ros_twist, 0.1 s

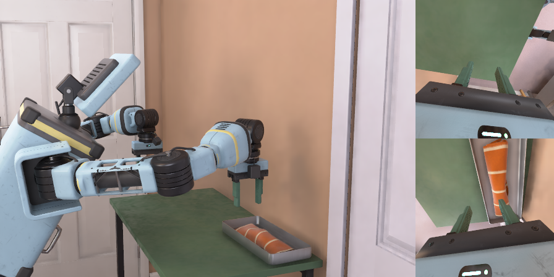R 611 -312 145, 0 0 -100, 100 10 0, 61. L 441 242 122, 0 0 -100, -100 1 0, 50. Base. Camera 1 -1653 579, 34 93 -17, 94 -34 0

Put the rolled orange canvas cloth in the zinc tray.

right_twist: {linear: {x: -0.054, y: -0.006, z: 0.075}, angular: {x: 0.00, y: 0.00, z: 0.00}}
right_gripper: {position: 0.061}
left_twist: {linear: {x: 0.000, y: 0.000, z: 0.000}, angular: {x: 0.00, y: 0.00, z: 0.00}}
left_gripper: {position: 0.050}
cmd_vel: {linear: {x: 0.000, y: 0.000}, angular: {z: 0.00}}
